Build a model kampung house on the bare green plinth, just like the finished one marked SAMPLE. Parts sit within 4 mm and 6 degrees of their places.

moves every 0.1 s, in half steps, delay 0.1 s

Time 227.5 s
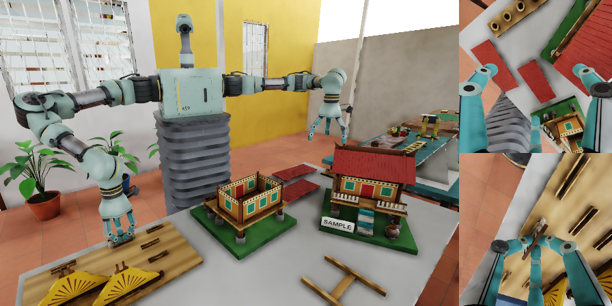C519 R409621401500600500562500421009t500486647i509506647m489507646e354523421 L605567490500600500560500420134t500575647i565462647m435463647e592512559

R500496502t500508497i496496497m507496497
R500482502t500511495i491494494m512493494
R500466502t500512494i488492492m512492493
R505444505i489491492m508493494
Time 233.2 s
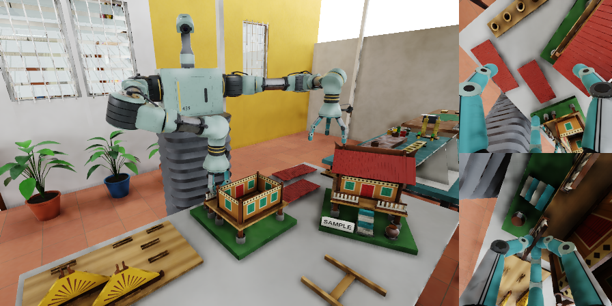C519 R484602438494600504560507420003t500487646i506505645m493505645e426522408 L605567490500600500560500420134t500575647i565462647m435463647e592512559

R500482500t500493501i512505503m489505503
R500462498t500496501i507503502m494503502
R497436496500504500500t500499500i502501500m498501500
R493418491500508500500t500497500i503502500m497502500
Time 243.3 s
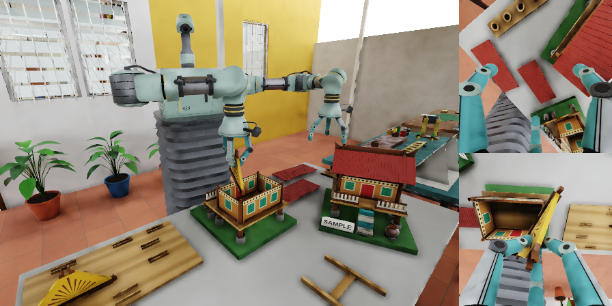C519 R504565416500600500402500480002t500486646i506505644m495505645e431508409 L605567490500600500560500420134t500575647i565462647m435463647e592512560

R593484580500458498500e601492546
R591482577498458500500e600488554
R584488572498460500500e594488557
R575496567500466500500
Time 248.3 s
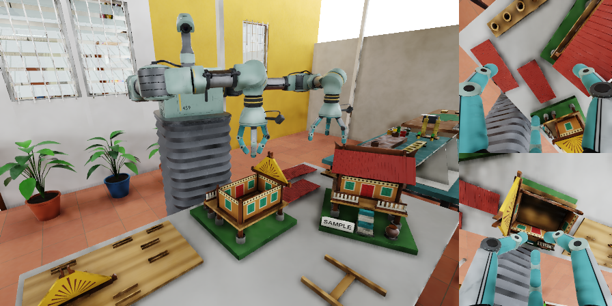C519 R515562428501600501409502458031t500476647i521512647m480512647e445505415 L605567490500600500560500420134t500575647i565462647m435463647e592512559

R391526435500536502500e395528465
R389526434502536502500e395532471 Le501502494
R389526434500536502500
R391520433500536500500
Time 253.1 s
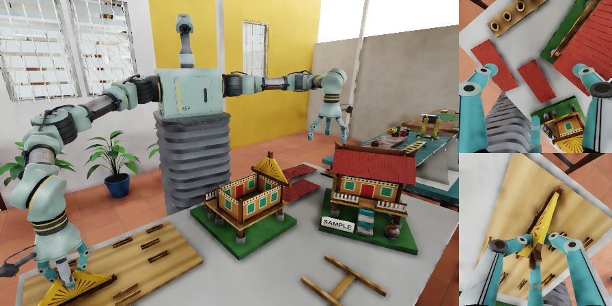C519 R400615354500600500439500579015t500486647i514508647m486508647e369535415 L605567490500600500560500420134t500575647i565462647m435463647e592512560

Rt500499499i500500499m505496499
Ri501500499m506495499
Rm505496499
Rt500505498i495497498m504496497
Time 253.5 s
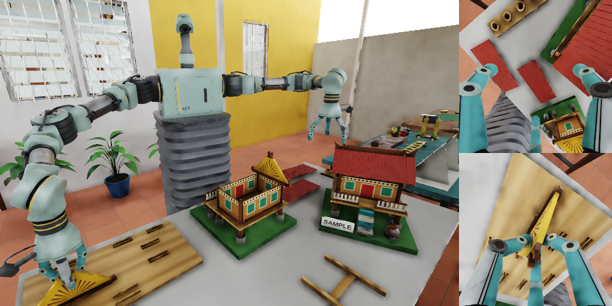C519 R400615354500600500439500579011t500484647i513507646m491506647e369535415 L605567490500600500560500420134t500575647i565462647m435463647e592512560

R498494502t500513494i486492493m512492491
R498480502t500519489i478487486m519487484
R500464504t500520488m519486484
R511448509500494500500i482488486m518486485
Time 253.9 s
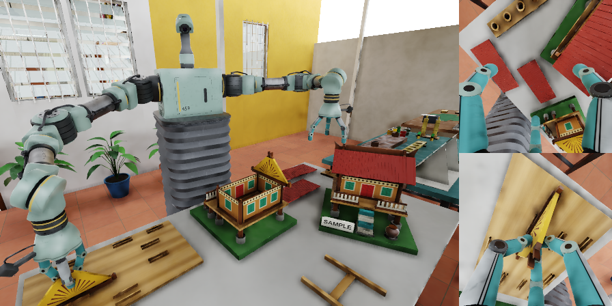C519 R400614354500600500439500579003t500486646i507505644m495505645e369534415 L605567490500600500560500420134t500575647i565462647m435463647e592512560

R526444519500488500500
R551446532500476500500
R571454545500466500500m517485486
R588458553500460500500e515490492
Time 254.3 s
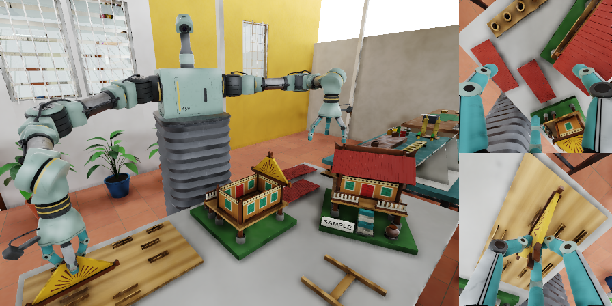C519 R404605357500600500434500575003t500487646i506505644m496505645e366529415 L605567490500600500560500420134t500575647i565462647m435463647e592512560

R594458556500456500500
R594458557502456500500
R594458557502456500500
R594458556500456500500
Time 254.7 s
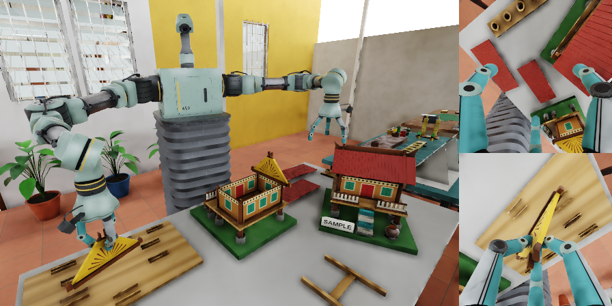C519 R421597367500600500416500554003t500487646i506505644m495505645e369526413 L605567490500600500560500420134t500575647i565462647m435463647e592512559

R594458557500456500500
R594458557500456498500
R594458557502456498500m516484486
R592458555502456500500
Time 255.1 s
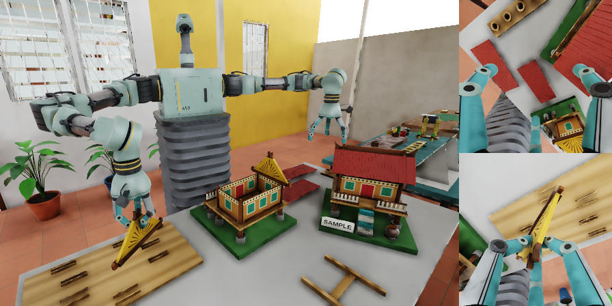C519 R439590377500600500404500529003t500487646i506505644m495505645e377523410 L605567490500600500560500420134t500575647i565462647m435463647e592512559

R592458555502456500500t500519490m520487484
R592458557500456500500
R594458557500456498500
R592456557500456498500
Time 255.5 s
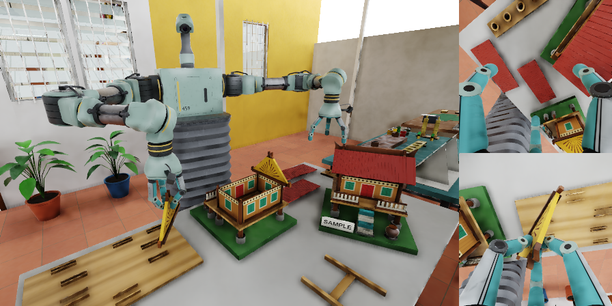C519 R456583387499600500400499500003t500487646i506505644m496505645e389518406 L605567490500600500560500420134t500575647i565462647m435463647e592512560

R592458557502456498500m519486484
R592458555500456500500
R592458555500456500500
R590458555500456500500
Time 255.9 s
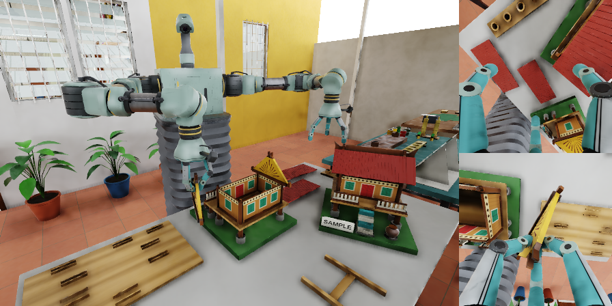C519 R474575397500600501404500472003t500487646i506505644m496505645e404513405 L605567490500600500560500420134t500575647i565462647m435463647e592512560

R588460555500458498500
R575468547500464498500
R560480537500470498500e565496512
R535502524500482500500e545506509
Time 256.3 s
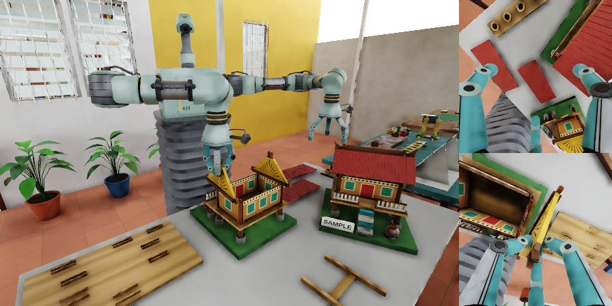C519 R491569407500600500415500448003t500487646i506505644m496505645e420507406 L605567490500600500560500420134t500575647i565462647m435463647e592512560

R516518514500490498500e526516505
R503522504e514520502
R500514502
R498502502500500500500
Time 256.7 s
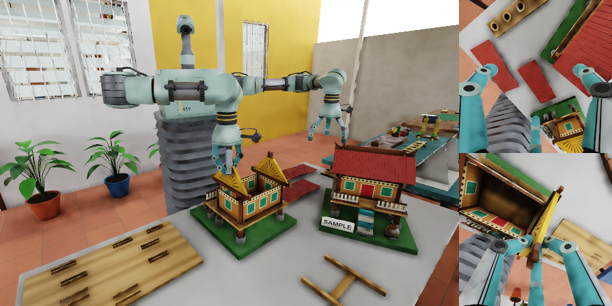C519 R496571410500600500420500440003t500487646i506505644m496505645e425509407 L605568490500600500560500420134t500575647i565462647m435463647e592513559

hold
hold
hold
hold
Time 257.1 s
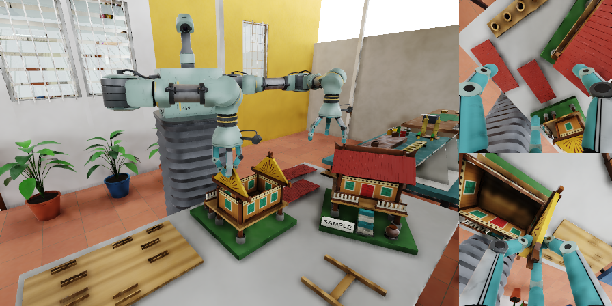C519 R496572410500600501420500440003t500487646i506505644m496505645e426510408 L605567490500600500560500420134t500575647i565462647m435463647e592512560

hold
hold
R494498499
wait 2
R496496502
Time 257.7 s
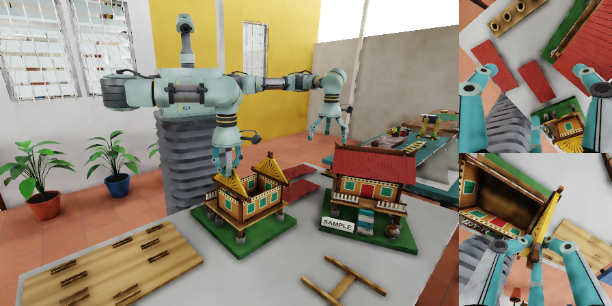C519 R496572410500600500420500440003t500487646i506505644m496505645e425510407 L605567490500600500560500420134t500575647i565462647m435463647e592512560

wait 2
R494500503500500496500
R491504507501502494500
R489510507503502494500
R489512507502502496500
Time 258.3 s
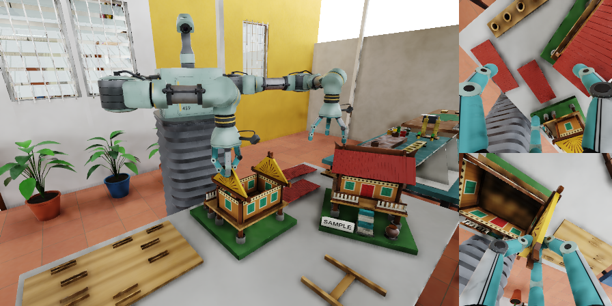C519 R495572411502600501420502441003t500487646i506505644m496505645e424511407 L605567490500600500560500420134t500575647i565462647m435463647e592512560

R494514503
R496516503
R498512502
R498506502
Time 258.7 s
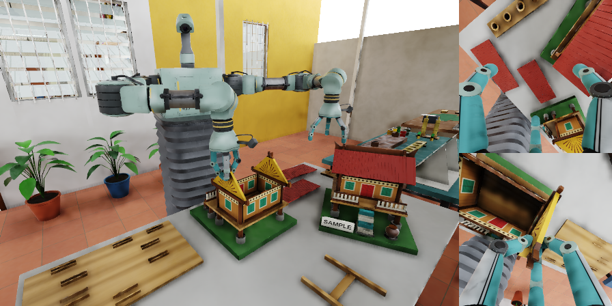C519 R495576411503600502419504441003t500487646i506505644m496505645e422513407 L605567490500600500560500420134t500575647i565462647m435463647e592512560

hold
hold
R496498502
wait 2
Lt500501500
Lt500502500i502499500m498499500
Lt500505500i504498500m496498500
Lt500506500i505497500m495497500
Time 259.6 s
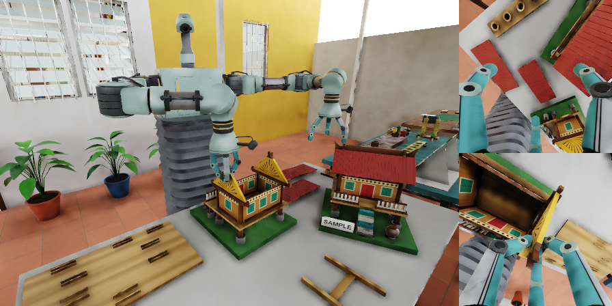C519 R495576411503600502419504441003t500487646i506505644m496505645e422514407 L605567490500600500560500420139t500577647i567461646m433461647e592512560

Lm496498500
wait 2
Ri483488487m518486484
Ri484488487
Rt500510495i492494494m509493493 L496488502t500495500i495503500m505502500
R498496502t500501500i502500500m498500500 L496472502
Rt500499500i504501500m496501500 L490454499500506500500t500496500i496502500m504502500
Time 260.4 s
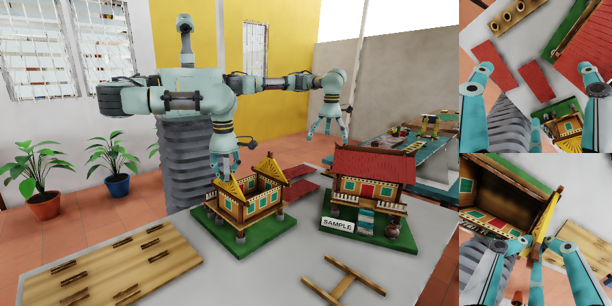C519 R495576411503600502419504441003t500487646i507505644m496505645e422514407 L605567490500600500560500420142t500580647i569460647m430460647e592512560

Rt500497500i505501500m495501500 L480438496500516500500i497501501m502501501
R496488500t500497499i505501500m495501500 L471440490500526500500t500492502i489506503m510506503
R496476500t500494499i507503501m490504501 L463458486500534500500t500500501i498501500m501501500
R494456499t500495500i506503502m491504501 L457484485500540500500t500495501i492505501m508505501
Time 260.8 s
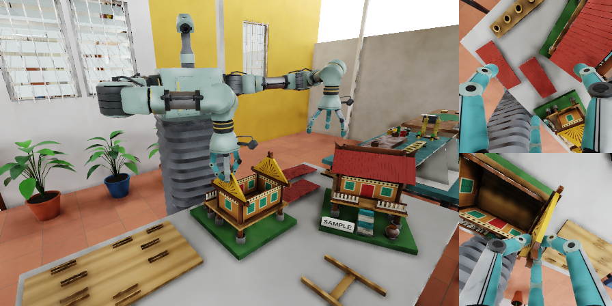C519 R495576411503600502419504441012t500483647i511507644m491507645e422514407 L603558489500600500553500416131t500575647i563464648m436463648e592509558

R494440501t500497500i505503502m493503501 L454506484500542500500t500503498i505498498m495497498
R494428501 L453518486500542500500t500502498i505497498m496498498
R492426501i502501501 L456526485500542500500
R480440498t500493501i507504501m493503501 L456528485500542500500m498499499
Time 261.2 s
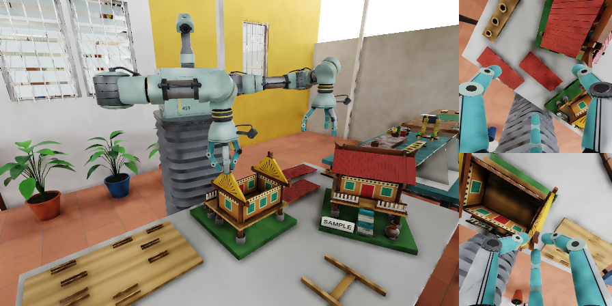C519 R494566411503600502419504441026t500479646i518510646m482511646e422507407 L595558486501600500530500405130t500574647i562464647m437464648e593509556

R459460491 L456528485500542500500
R433484486t500495500m495503500 L454530484500542500500
R408500479i502501500 L454528484500542500500
R390510475 L454530484500542500500
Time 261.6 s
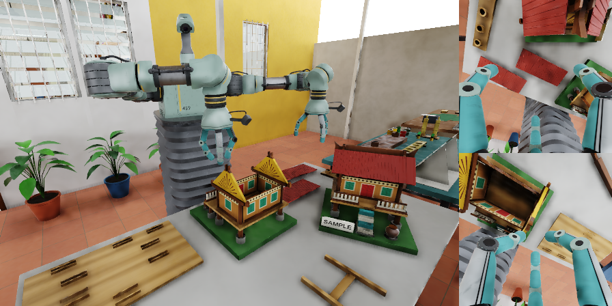C519 R488558409503600502419504441039t500472647i524514647m476514647e415502406 L587563483501600500503500400133t500575646i564463646m435463647e593510553

R380512474 L456528485500542500500
R380512474500500502500e391512505 L456530485500542500500
R380512476e392514511 L456530485500542502500
R380512474 L456530485500542502500
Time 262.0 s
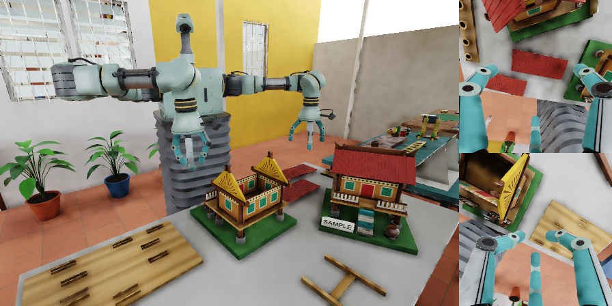C519 R468561404503600501419504441040t500472646i524514647m475514646e395503406 L579569480501600500476500403133t500575646i564463646m435463647e594512549

R378512473498500502500 L457530485500540500500
R378512473 L456530485500540500500
R378512473 L455534487500542500500
R380512474500500502500 L455540487500542500500
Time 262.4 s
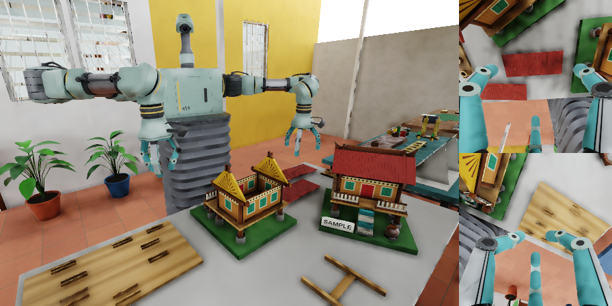C519 R446563399503600500419502441040t500472646i524514647m475514646e374505410 L572576477500600500451500413133t500575646i564463646m435463647e594514543

R380512474 L457552485498542500500
R384510474 L459570485500540500500
R390510475500500502500 L463592488500536500500
R410508479 L471608490500530500500
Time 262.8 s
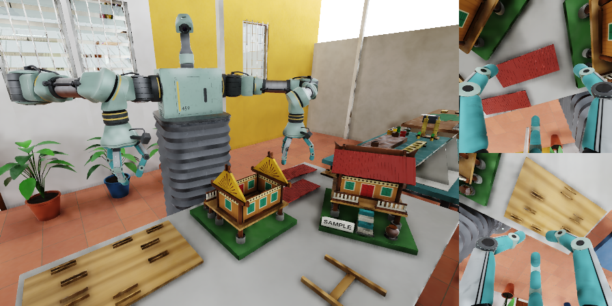C519 R423566394502600500419502441040t500472646i524514647m475514646e356506419 L564585474500600500430500429133t500575646i564463646m435463647e594518537

R433506486 L481616494498520500500
R459502493 L490612499498510500500
R480500498 L496598502
L500578502
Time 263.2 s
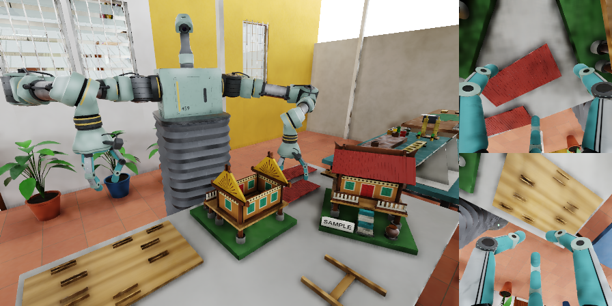C519 R410568390502600501419502441040t500472646i524514647m475514646e347507425 L559606472501600501420501440133t500575646i564463646m435463647e592528531

L500554502
L500534502
L500518502
L500508502
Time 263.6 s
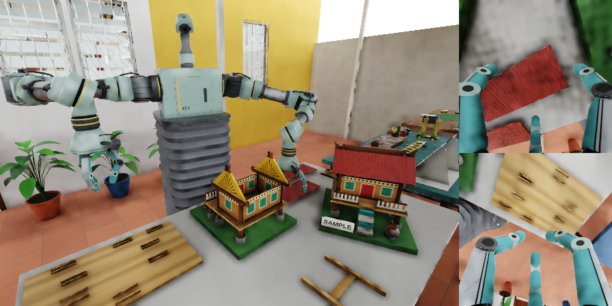C519 R409568390501600500419501441040t500472646i524514647m475514646e347507425 L559619472500600500420501440133t500575646i564463646m435463647e590534530

Le501496494
hold
hold
hold
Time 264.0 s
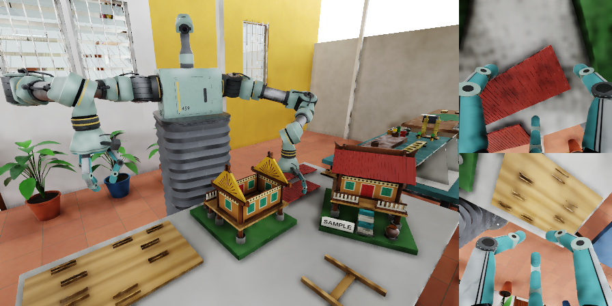C519 R409568390501600500419501441040t500472646i524514647m475514646e347507425 L559620472501600500420500440133t500575646i564463646m435463647e590534529

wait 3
R502496504 L502498502
R503496504
L502498502
hold
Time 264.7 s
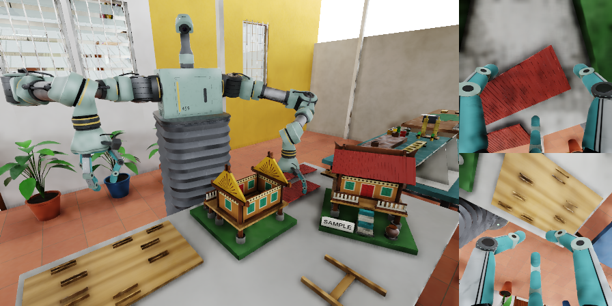C519 R409568391501600500419501441040t500472646i524514647m475514646e347507425 L559620472501600500420500440133t500575646i564463646m435463647e590534529

R500498502
hold
L500500502
L500512504500500502500
L499526506
L499534506
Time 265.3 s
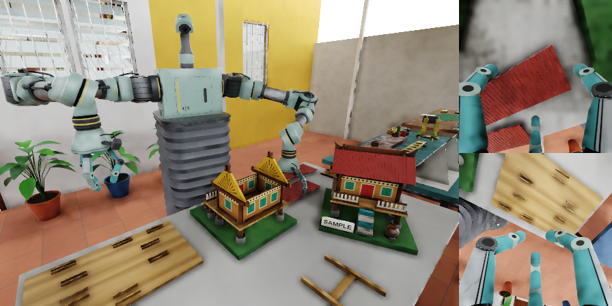C519 R409568390501600500419501441040t500472646i524514647m475514646e347507425 L560621472500600500420500440133t500575646i564463646m435463647e590535529

L499534506
L500522504
L498510502
hold
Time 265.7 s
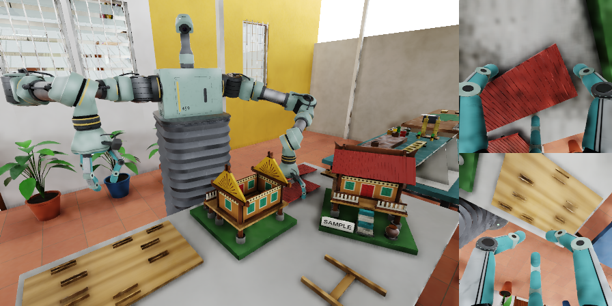C519 R409568390501600500419501441040t500472646i524514647m475514646e347507425 L560627473500600500420500440133t500575646i564463646m435463647e590538529

Lt500494500i496503500m504502500
L500498502t500493500i495503500
Li495503500m504502500
Li495503500m504502500
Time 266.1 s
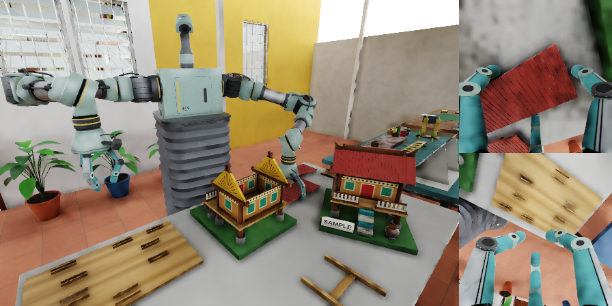C519 R409568390501600500419501441040t500472646i524514647m475514646e347507425 L559627472500600500420500440125t500570646i561465646m438464647e589538529

Lt500499500i495503500m504502500
Lt500498500i495503500m504503500
Lt500497500i495503500m504503500
Lt500496500i499500500m499500500
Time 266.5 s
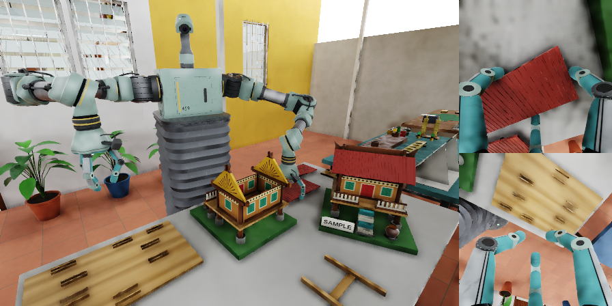C519 R409568390501600500419501441040t500472646i524514647m475514646e347507425 L560627472500600500420500440116t500567646i556468646m442467647e589538529

Lt500498501i494503501m505502501
Lt500496501i490505501m510505501
L500494502
L500482502t500496501m509504501
L500462502i491503501m509503501
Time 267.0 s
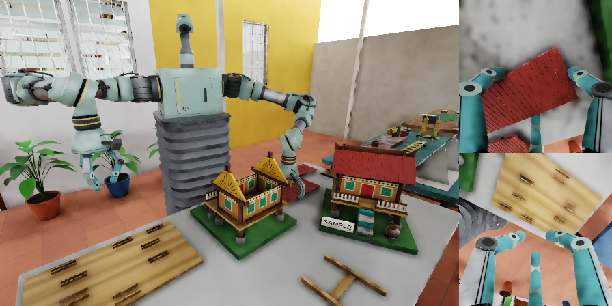C519 R409568390501600500419501441040t500472646i524514647m475514646e347507425 L559627473500600500420500440113t500566647i555470646m443468647e589538529

L500434502
L500408502
L500388500
L500378500
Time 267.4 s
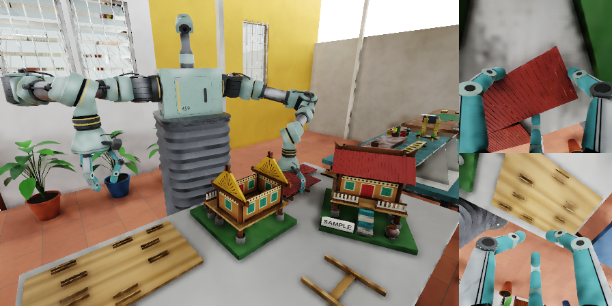C519 R409568390501600500419501441040t500472646i524514647m475514646e347507425 L560617473500600500420500440113t500565647i555469647m443468647e591533531

L500374502
L500372502
L500372502502500500500
L498374502
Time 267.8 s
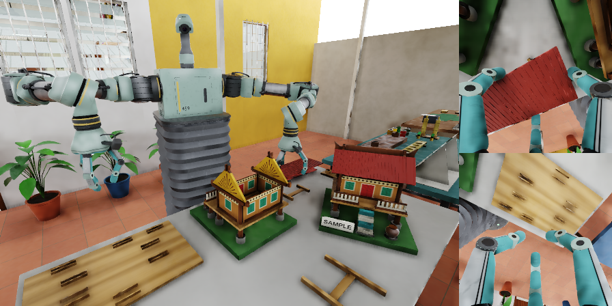C519 R409568390501600500419501441040t500472646i524514647m475514646e347507425 L560594472500600499420499440113t500565647i555469647m443468647e593522534

L500374502
L500376502
L500388502
L498406502t500497500m510502501
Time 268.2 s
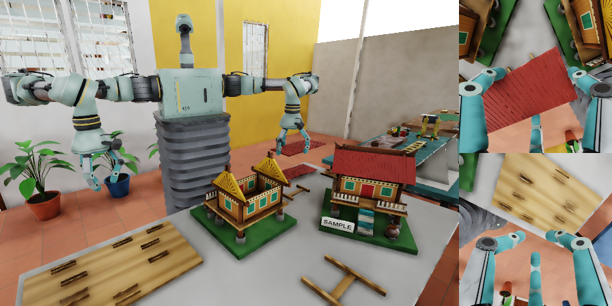C519 R409568390501600500419501441040t500472646i524514647m475514646e347507425 L560571472500600500420500440113t500565647i555469647m443468647e594512535

L498430502
L500450502
L500470502i490502500m509503501
L500482502
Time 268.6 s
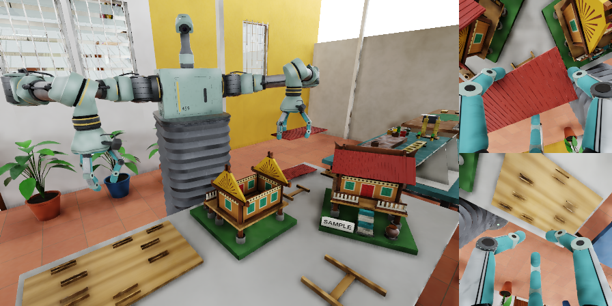C519 R409568390501600500419501441040t500472646i524514647m475514646e347507425 L560557472500600500420500440113t500565647i555469647m443467647e593505534

hold
Li490502501
hold
hold
B499500497
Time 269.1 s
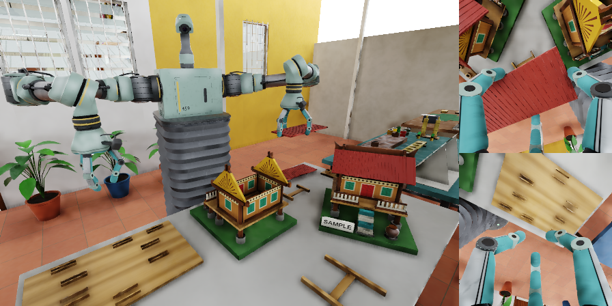C519 R409568390501600500419501441040t500472646i524514647m475514646e347507425 L560555472500600500420500440113t500565647i555469646m443467647e593504534

B497502487
Lt500498500 B494504472
B492505457
B489506445
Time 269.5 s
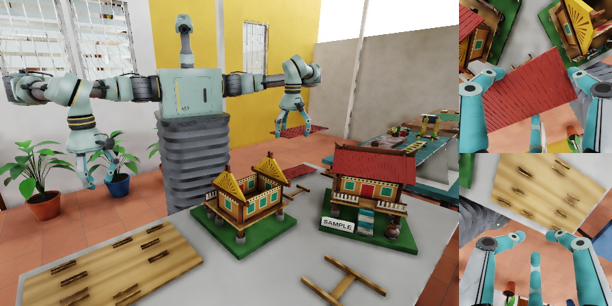C519 R402568394501600501416501445040t500472646i524514647m475514646e343507431 L557555468499600500417500445113t500565647i555469647m443467647e593504530

B487508435
Lm510502501 B485510428
B485510425
B485510425
